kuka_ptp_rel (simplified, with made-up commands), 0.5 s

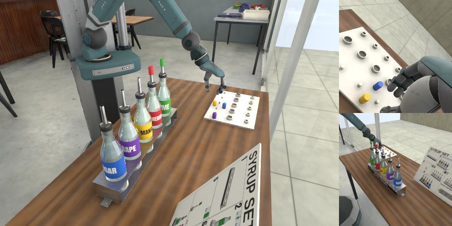R joints -41 34 106 4 0, 498 397 99, 0 -1 -100, 75 66 -1, 27, tips 15 26 125, 24 68 125, 7 68 126. Torso joints 549. Base. Camera 1135 -167 506, -74 40 -54, 47 88 -1

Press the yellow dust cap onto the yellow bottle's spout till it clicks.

PTP_REL {A1 -1.54, A2 3.19, A3 -1.73, A4 -1.41, A5 0.36}
